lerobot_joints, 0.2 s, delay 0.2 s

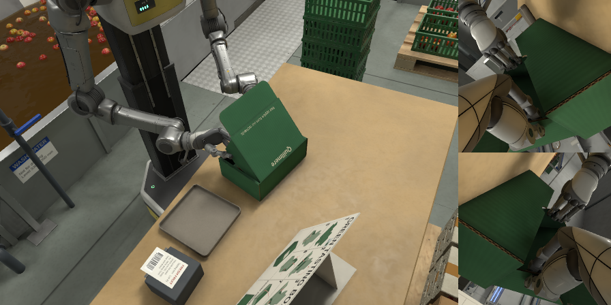R joints -9 15 -35 94 1 17 -83, 541 -105 937, 100 -3 6, 3 100 5, 0, tips 17 41 134, 24 54 135, 6 56 134, -12 56 130. L joints -12 13 -34 96 8 16 -93, 534 109 936, 99 10 7, -10 99 -6, 0, tips 17 -40 133, 23 -53 135, 6 -54 134, -12 -54 129. Torso joints 915. Base. Camera 1143 -580 1812, -52 41 -75, 69 72 -10
{"right_j1.pos": -9.5, "right_j2.pos": 15.4, "right_j3.pos": -35.3, "right_j4.pos": 93.9, "right_j5.pos": 0.6, "right_j6.pos": 17.4, "right_j7.pos": -83.0, "right_grip.pos": 0, "right_thumb_x.pos": 17.0, "right_thumb_y.pos": 41.2, "right_thumb_z.pos": 133.7, "right_index_x.pos": 23.9, "right_index_y.pos": 54.1, "right_index_z.pos": 135.4, "right_middle_x.pos": 6.0, "right_middle_y.pos": 55.6, "right_middle_z.pos": 134.3, "right_ring_x.pos": -11.6, "right_ring_y.pos": 55.8, "right_ring_z.pos": 130.0, "left_j1.pos": -11.9, "left_j2.pos": 13.1, "left_j3.pos": -34.4, "left_j4.pos": 96.3, "left_j5.pos": 7.7, "left_j6.pos": 15.7, "left_j7.pos": -93.0, "left_grip.pos": 0, "left_thumb_x.pos": 16.8, "left_thumb_y.pos": -39.7, "left_thumb_z.pos": 133.4, "left_index_x.pos": 23.4, "left_index_y.pos": -52.7, "left_index_z.pos": 134.7, "left_middle_x.pos": 6.1, "left_middle_y.pos": -53.8, "left_middle_z.pos": 134.1, "left_ring_x.pos": -11.6, "left_ring_y.pos": -54.4, "left_ring_z.pos": 129.2, "t1.pos": 914.7, "forward.pos": 0.0, "left.pos": 0.0, "turn_left.pos": 0.0}

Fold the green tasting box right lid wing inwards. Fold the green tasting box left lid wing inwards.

{"right_j1.pos": -12.0, "right_j2.pos": 15.9, "right_j3.pos": -35.5, "right_j4.pos": 95.5, "right_j5.pos": -0.3, "right_j6.pos": 18.4, "right_j7.pos": -83.3, "right_grip.pos": 0, "right_thumb_x.pos": 17.0, "right_thumb_y.pos": 40.1, "right_thumb_z.pos": 133.8, "right_index_x.pos": 23.8, "right_index_y.pos": 54.9, "right_index_z.pos": 135.5, "right_middle_x.pos": 6.0, "right_middle_y.pos": 56.7, "right_middle_z.pos": 134.4, "right_ring_x.pos": -11.6, "right_ring_y.pos": 56.9, "right_ring_z.pos": 130.1, "left_j1.pos": -12.0, "left_j2.pos": 13.0, "left_j3.pos": -34.4, "left_j4.pos": 96.2, "left_j5.pos": 7.6, "left_j6.pos": 15.9, "left_j7.pos": -93.3, "left_grip.pos": 0, "left_thumb_x.pos": 15.8, "left_thumb_y.pos": -69.7, "left_thumb_z.pos": 119.4, "left_index_x.pos": 20.2, "left_index_y.pos": -33.8, "left_index_z.pos": 124.8, "left_middle_x.pos": 5.9, "left_middle_y.pos": -49.7, "left_middle_z.pos": 132.0, "left_ring_x.pos": -11.6, "left_ring_y.pos": -54.6, "left_ring_z.pos": 129.4, "t1.pos": 914.7, "forward.pos": 0.1, "left.pos": 0.0, "turn_left.pos": 0.0}
